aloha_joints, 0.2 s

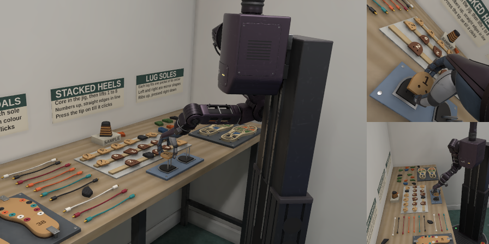R joints -36 11 -6 130 -26 -72 59, 252 -226 74, 0 0 -100, 74 -68 0, 49, tips 13 9 104, 20 71 105, 5 70 105, -9 36 47, -18 35 43. Torso joints 870. Base. Camera 363 1028 601, -12 -95 -30, -99 11 5
[-0.621, 0.197, -0.108, 2.261, -0.448, -1.258, 1.025, 0.61, 0.013, 0.009, 0.104, 0.020, 0.071, 0.105, 0.005, 0.070, 0.105, -0.009, 0.036, 0.047, -0.018, 0.035, 0.043, 0.870, 0.000, 0.000, 0.000]

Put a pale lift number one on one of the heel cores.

[-0.621, 0.194, -0.108, 2.242, -0.452, -1.240, 1.033, 0.43, 0.013, 0.022, 0.103, 0.019, 0.065, 0.105, 0.005, 0.064, 0.104, -0.009, 0.035, 0.047, -0.018, 0.035, 0.043, 0.870, 0.000, 0.000, 0.000]
